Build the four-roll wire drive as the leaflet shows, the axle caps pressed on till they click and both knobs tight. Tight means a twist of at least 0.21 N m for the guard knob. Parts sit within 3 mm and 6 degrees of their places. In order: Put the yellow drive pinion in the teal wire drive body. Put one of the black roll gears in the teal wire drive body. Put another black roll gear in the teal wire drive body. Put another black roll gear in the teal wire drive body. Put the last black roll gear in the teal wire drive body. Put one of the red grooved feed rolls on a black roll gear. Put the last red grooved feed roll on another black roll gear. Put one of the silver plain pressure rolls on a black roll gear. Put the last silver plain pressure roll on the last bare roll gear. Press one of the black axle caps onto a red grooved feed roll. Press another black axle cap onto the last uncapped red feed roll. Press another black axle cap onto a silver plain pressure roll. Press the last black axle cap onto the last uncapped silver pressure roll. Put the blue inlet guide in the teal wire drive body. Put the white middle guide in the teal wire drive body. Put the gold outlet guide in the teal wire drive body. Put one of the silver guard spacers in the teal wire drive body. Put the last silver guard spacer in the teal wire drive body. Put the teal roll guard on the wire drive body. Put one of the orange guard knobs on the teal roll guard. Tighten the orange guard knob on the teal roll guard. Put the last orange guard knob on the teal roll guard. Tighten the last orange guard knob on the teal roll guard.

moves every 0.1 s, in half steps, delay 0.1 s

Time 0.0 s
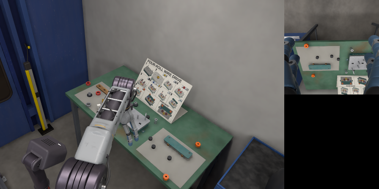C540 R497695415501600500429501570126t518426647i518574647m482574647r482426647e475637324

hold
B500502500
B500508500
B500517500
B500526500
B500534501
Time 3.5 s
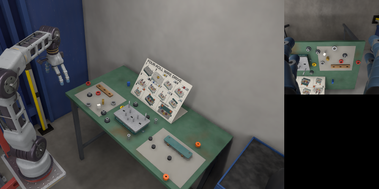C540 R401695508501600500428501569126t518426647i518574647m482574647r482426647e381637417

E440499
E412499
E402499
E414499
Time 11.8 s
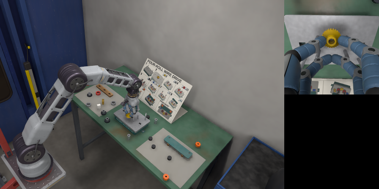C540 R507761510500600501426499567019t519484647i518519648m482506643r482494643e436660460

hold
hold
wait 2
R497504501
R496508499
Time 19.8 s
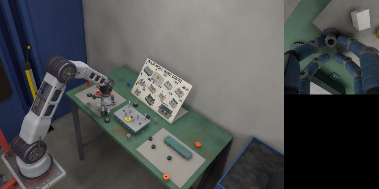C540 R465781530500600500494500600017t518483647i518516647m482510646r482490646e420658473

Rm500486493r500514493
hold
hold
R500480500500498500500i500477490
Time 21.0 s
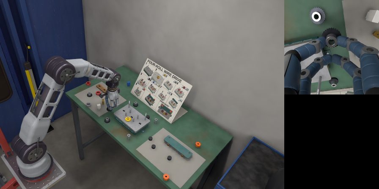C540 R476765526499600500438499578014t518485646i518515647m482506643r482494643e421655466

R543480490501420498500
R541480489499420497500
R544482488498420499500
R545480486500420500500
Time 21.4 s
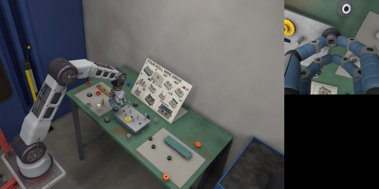C540 R485761524500600500405500533014t518485646i518515647m482506643r482494643e424656465

R547484487500422500500
R545490486500432500500
R540498490500446500500
R526506493500468500500
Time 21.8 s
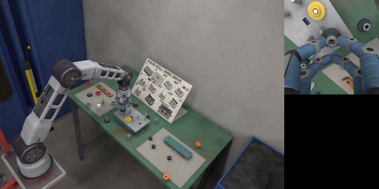C540 R494758521499600500402499479014t518485646i518515647m482506643r482494643e429658464

R511512498501486498500
hold
R500502500500498500500
hold
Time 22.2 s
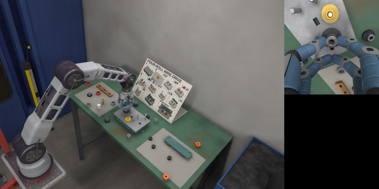C540 R497759520499600500406500465014t518485646i518515647m482506643r482494643e431659464

hold
hold
R501504498
R501508498
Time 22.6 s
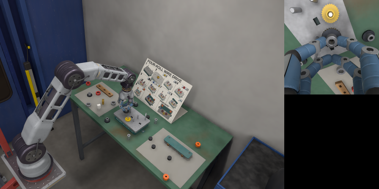C540 R497759520499600500407499464014t518485646i518515647m482506643r482494643e431660465

R501510498
R500510500
R500512500
R500512500
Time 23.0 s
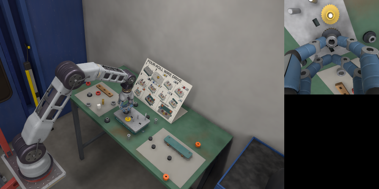C540 R497762520499600500407499464014t518485646i518515647m482506643r482494643e432660465

R500510500
R500510500
R500512500
R500512500
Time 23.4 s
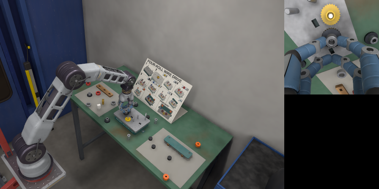C540 R497764520499600500407499464014t518485646i518515647m482506643r482494643e432661465

R500512500
R500510500
R500510500
R500510500
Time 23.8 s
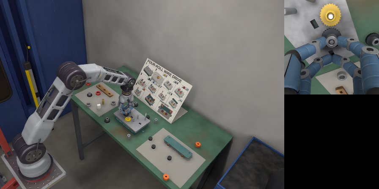C540 R497766520499600500407499464014t518485646i518515647m482506643r482494643e433661466

R500512500
R500512500
R500510500
R500510500
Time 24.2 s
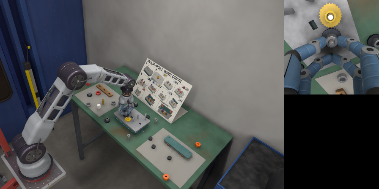C540 R497769520499600500407499464014t518485646i518515647m482506643r482494643e434662467

hold
hold
R500500500
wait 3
R500500500
hold
hold
Rm500488494r500512494
Rt501514494i500478490m500490494r500510494
R500502500t500507497i500489496m500496497r500504497
R500504500t499500500i500500501m500502500r500498500
Rt500499500i500501500m500503500r500497500
hold
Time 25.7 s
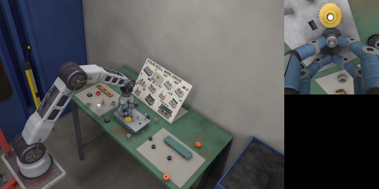C540 R497769520499600500407499464016t518484647i518517647m482507643r482493643e434662467

Rt500499499i500501499m500502500r500498500
Rt500499500i500501500m500502501r500498501
Rt500495500i500504500m500504501r500496501
Ri500505500
Rt500498500i500506500m500502500r500498500
hold
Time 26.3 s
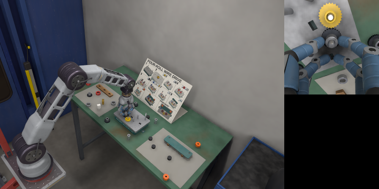C540 R497770520499600500407499464023t518480647i518519646m482511644r482489644e434663467

Rm500501500r500499500
Ri500498500m500505501r500495501
R500498500m500506502r500494502
Ri500497500m500506502r500494502
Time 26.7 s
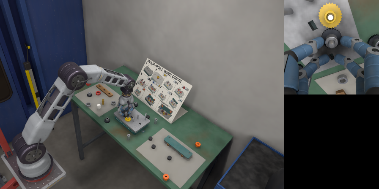C540 R497770520499600500407499464027t518480647i518523646m482513644r482487644e434663467

R500498500m500504502r500496502
Rm500503501r500497501
hold
hold
R499480502t501498500i500502500m500503500r500497500
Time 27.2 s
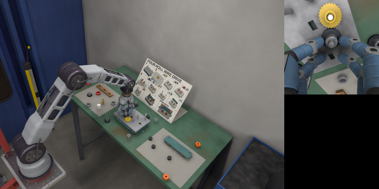C540 R497769520499600500407499464025t518480647i518520646m482520646r482480646e434662467

R494458506t501495500i500505500m500506500r500494500
R478436519500502500500
R459430533500506500500
R434442553500508500500
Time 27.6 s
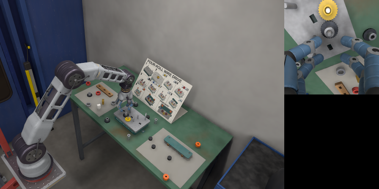C540 R494760523499600500406499465033t519475647i518524646m482525646r482475646e431660466

R414466568500510500500
R405494579500512500500
R403510578500512500500
R406524577499514502500
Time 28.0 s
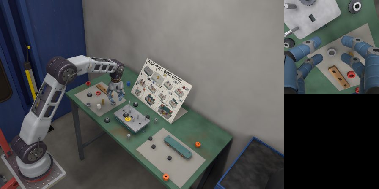C540 R478754537500600500404500473034t519475647i518525646m482525646r482474646e422657469

R405530576499514502500
R407534576502514501500
R407536576502514501500
R407538576500514500500
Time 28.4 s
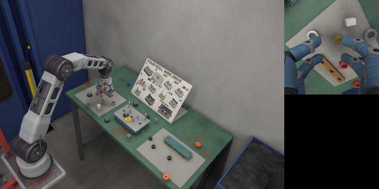C540 R459761553500600500402500482034t519475647i518525646m482526646r482474646e415659478

R407538576500514500500
R408538574502512501500
R413538570502510501500
R426532559500508500500
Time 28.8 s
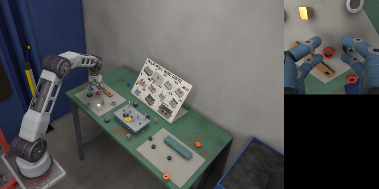C540 R440769569500600500400500492034t519475647i518525646m482526646r482474646e409665489

R444524545500506500500
R464518529
R479516517502502501500
R489508510
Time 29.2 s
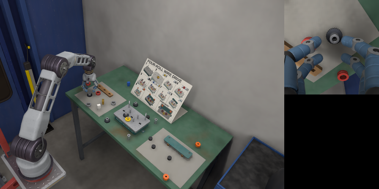C540 R430774578500600499400500495034t519475647i518525646m482526646r482474646e404670496

hold
R500500500
hold
hold
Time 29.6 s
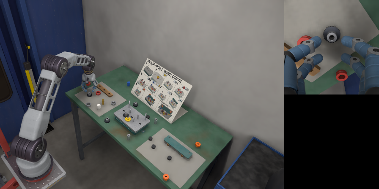C540 R429774578500600500400500496034t519475647i518525646m482526646r482474646e404671497

hold
R499508502t500503500i500497500m500497500r500503500
R498518503t500504499i500495499m500495499r500505499
R498526503t500501500i500499500m500499500r500501500
R500528500t500501500i500498500m500499500r500501500
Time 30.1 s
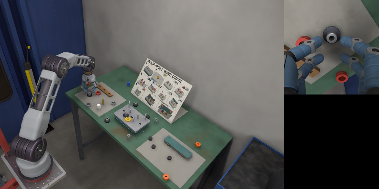C540 R428777579500600500400500496029t519478646i518522646m482523646r482477646e404672498

R500524500t500506499i500492498m500492498r500508498
R500516500t499500500i500500501m500500501r500500501
R500508500i500502501m500501501r500499501
Rt500497501
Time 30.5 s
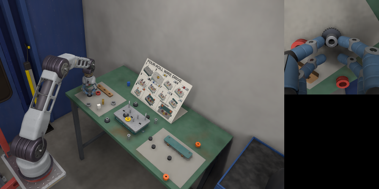C540 R428781579500600500400500496023t518480646i518519646m482520646r482480646e404674499

Ri500502500
hold
Rt500501500i500498500m500498500r500502500
Rt500505500i500495500m500495500r500505500
Rt500505500
Rt500505500i500495500m500495500r500505500
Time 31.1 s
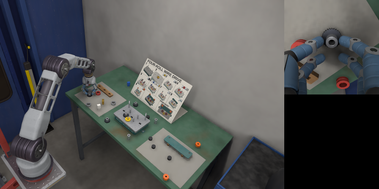C540 R429781579500600500400500496023t519480647i518520647m482520647r482480647e404674499

Rt500505500i500495500m500495500r500505500
Rt500505500i500499500m500495500r500505500
Rt500500499m500494500r500506500
Rt500504499i500494499m500497499r500503499
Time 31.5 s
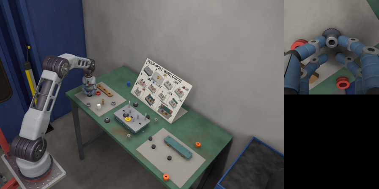C540 R429781579500600500400500496018t519484647i518518647m482514647r482486647e404674499

Rt500509496i500485494m500490495r500510495
Rt500515494i500478491m500484491r500516491
Rt500516493i500476489m500483491r500517491
Rt500516493m500487494r500513494
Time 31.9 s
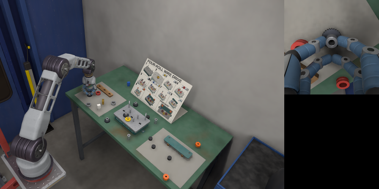C540 R429781579500600500400500496016t519485647i518516647m482506643r482494643e404674499

Ri500477490
Rt500514494i500480492m500491496r500509496
Rt500509497i500487495m500497499r500503499
Rt500507497i500489496m500499500r500501500
hold
Rt500508497
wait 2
R500480500
R505458496500502500500
R526436479500512500500
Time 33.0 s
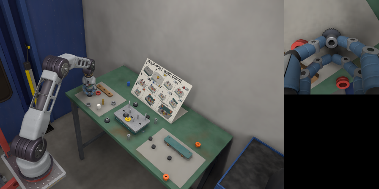C540 R429780579500600500400500496016t519484647i518517647m482507644r482493644e404673499

R551432459500524500500
R574440438500536500500t500510496i500487495m500496498r500504498
R587458426500546500500t500511496i500484494m500494497r500506497
R596472419498556499500t500513495i500482493m500492496r500508496
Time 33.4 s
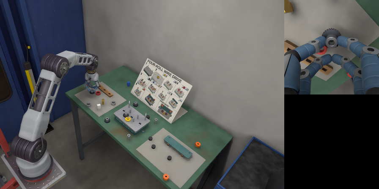C540 R437767571500600501401500511016t519484647i518517647m482507644r482493644e407666490

R597478418498562499500t500514494i500480492m500490495r500510495
R599484419499566502500t500515493i500478490m500488494r500512494
R600486417499568502500t500516493i500477490m500487494r500513494
R600488417498570499500
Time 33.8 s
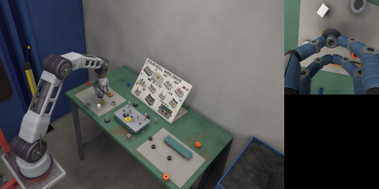C540 R457762554500600501414500551015t519485646i518516647m482506643r482494643e414660479

R598486416498572499500m500488494r500512494
R597486418498574499500
R597486418498572499500
R597484418498570499500
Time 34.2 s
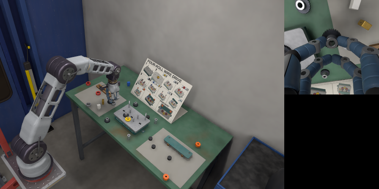C540 R477760536500600500451500587015t519486646i518516647m482506643r482494643e422658471

R600486417500568500500
R600488417500564500500
R597488418498560499500
R591492423498552499500
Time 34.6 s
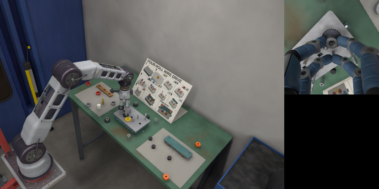C540 R497757519500600500497500600015t519486646i518516647m482506643r482494643e430658463

R584496431498544499500
R564504446500530500500
R540510464500518500500
R521516483498508499500
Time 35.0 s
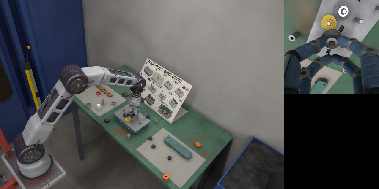C540 R514756504500600500529500596015t519486646i518516647m482506643r482494643e438661458

R509516494498504499500
hold
hold
R500500500
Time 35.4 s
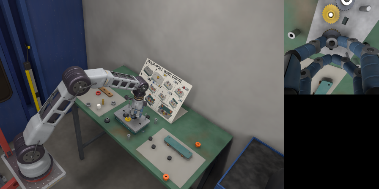C540 R516759502500600499533501594015t519486646i518516647m482506643r482494643e440662458

hold
hold
R498504499
R496508499
R496510499
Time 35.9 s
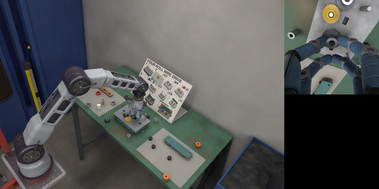C540 R516760501500600499533501594015t519486646i518516647m482506643r482494643e440662458

R498510499
R500510500
R500512500
R500512500
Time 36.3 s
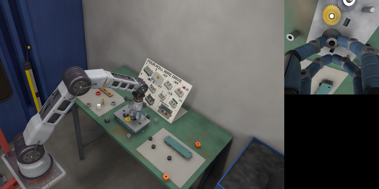C540 R516762501500600499533501594015t519486646i518516647m482506643r482494643e441663458

R500512500
R500510500
R500510500
R500510500
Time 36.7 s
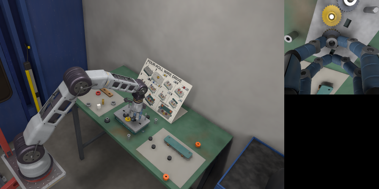C540 R516764501500600499533501594015t519486646i518516647m482506643r482494643e441663458

R500512500
R500512500
R500510500
R500510500
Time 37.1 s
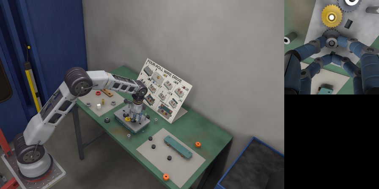C540 R516767501500600499533501594015t519486646i518516647m482506643r482494643e442664459

R500510500
R500512500
R500510500
hold
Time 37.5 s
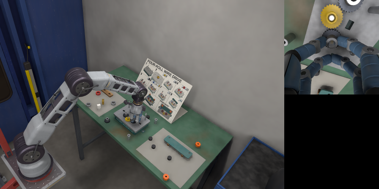C540 R516769501500600499533501594015t519486646i518516647m482506643r482494643e443665459

hold
R501502498t500511496i500482493m500491496r500509496
Rt500504499i500494498m500497499r500503499
Rt500499500i500500501m500501500r500499500
Ri500501500
R500502500t500499500
Ri500501500m500501500r500499500
Rt500497500i500503500m500503500r500497500
Rt500496500i500504500m500504500r500496500
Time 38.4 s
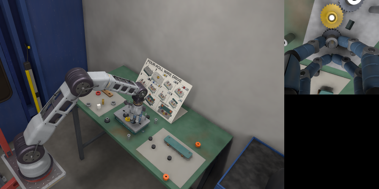C540 R516770501500600499533501594019t519483647i518518647m482507644r482493644e443665459

Ri500505500m500503500r500497500
Rt500499500
Rt500501499i500504500
Ri500501500m500503501r500497501
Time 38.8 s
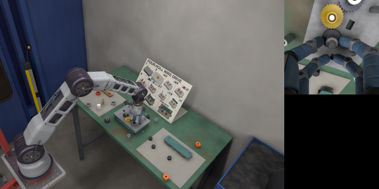C540 R516770501500600499533501594026t519480647i518521647m482511644r482489644e443665459

R500498500i500498500m500506502r500494502
Rt500499500i500497500m500507502r500493502
R500498500t500499501m500506502r500494502
R500498500m500504501r500496501
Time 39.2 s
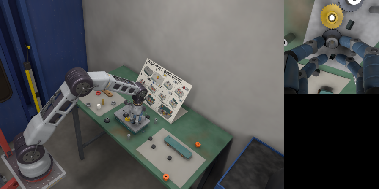C540 R516770501500600499533501594025t519480646i518521647m482516646r482484646e443665459

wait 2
Rm500501500r500499500
R500498500t500499500i500501500m500502500r500498500
R501480503t500495500i500505500m500506500r500494500
R501460510500498500500
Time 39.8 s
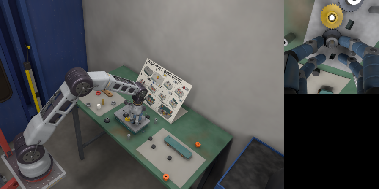C540 R516769501500600499533501594025t519480647i518520647m482520646r482480646e443665459

R501442534500496500500
R503442564500492500500
R504470596500488500500
R506504614502484501500
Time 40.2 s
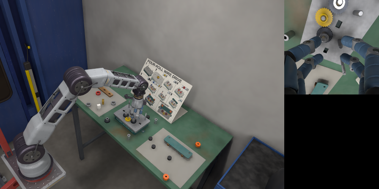C540 R516759508500600499530501595034t519475647i518525647m482525646r482475646e441664461

R506534621502482501500
R507546620502482501500
R507554617500484500500
R506554611501484498500
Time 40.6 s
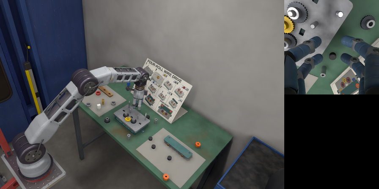C540 R518763532500600500519501598034t519475647i518525647m482525646r482475646e447678475

R503546593503488499500
R504536570503492499500
R505526547
R502518530500496500500
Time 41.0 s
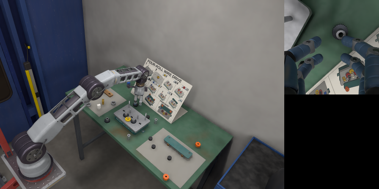C540 R520772551500600500510500599034t519475647i518525647m482525646r482475646e451697488

R501510513500498500500
R499504504
hold
hold
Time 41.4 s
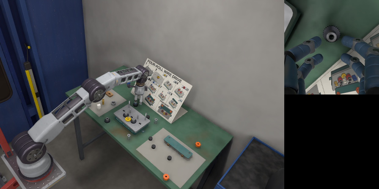C540 R520775555500600500509500600034t519475647i518525647m482525646r482475646e452702491

R500508500t500502500i500498500m500499500r500501500
R500518500m500498500r500502500
R500526500t500507498i500490498m500491498r500509498
R500526500t500501500i500498500m500498500r500502500
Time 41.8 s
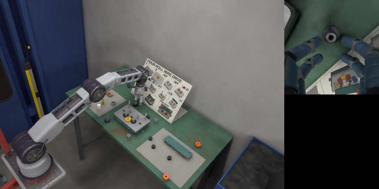C540 R520777555500600500509500600032t519476647i518524647m482524646r482475646e452703491

R500524500
R500516500i500503501
R500508500
hold
